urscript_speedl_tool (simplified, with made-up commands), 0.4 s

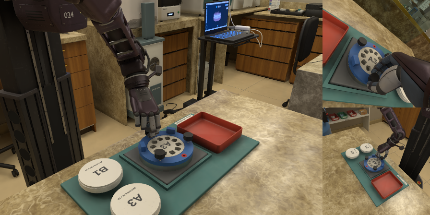R -30 362 581, -1 100 1, 43 2 -90, 17, tips 15 24 104, 19 54 105, 5 54 105, -8 34 55, -18 33 50. Base. Camera 427, 0 45 89, 100 0 0

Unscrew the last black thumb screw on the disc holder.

speedl(in_tool([-0.001, -0.001, 0.000, 0.00, -0.02, -1.93]), a=5)
rq_move(255)
set_thumb([0.008, 0.041, -0.039])
set_index([-0.004, -0.031, -0.019])
set_middle([-0.002, -0.026, -0.019])
set_ring([0.000, 0.000, -0.006])
set_little([0.002, 0.000, -0.006])
set_base([0.000, 0.000, 0.000])
